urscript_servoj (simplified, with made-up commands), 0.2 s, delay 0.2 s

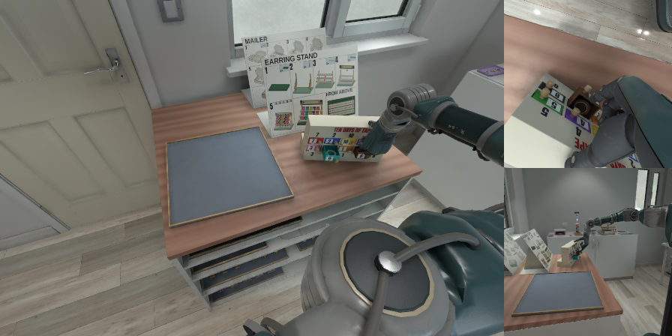R joints 87 128 -99 93 -96 60 21, 165 -737 949, 51 -67 -55, -33 44 -84, 56, tips 14 0 126, 15 99 126, 6 44 74, -10 40 66, -22 39 59. Torso joints 700. Base. Head -50 48. Camera 99 -64 1420, 43 -51 -74, -77 -64 0
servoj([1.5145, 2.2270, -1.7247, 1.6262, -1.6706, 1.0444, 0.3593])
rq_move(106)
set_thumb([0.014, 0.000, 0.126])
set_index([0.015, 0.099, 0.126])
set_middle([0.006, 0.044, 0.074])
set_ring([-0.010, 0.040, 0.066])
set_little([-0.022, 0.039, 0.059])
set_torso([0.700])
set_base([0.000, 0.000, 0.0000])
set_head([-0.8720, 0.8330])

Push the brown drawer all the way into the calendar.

servoj([1.4747, 2.1916, -1.6478, 1.5807, -1.6040, 1.1703, 0.3270])
rq_move(113)
set_thumb([0.015, 0.001, 0.126])
set_index([0.015, 0.094, 0.126])
set_little([-0.021, 0.039, 0.059])
set_base([0.000, 0.000, 0.0003])
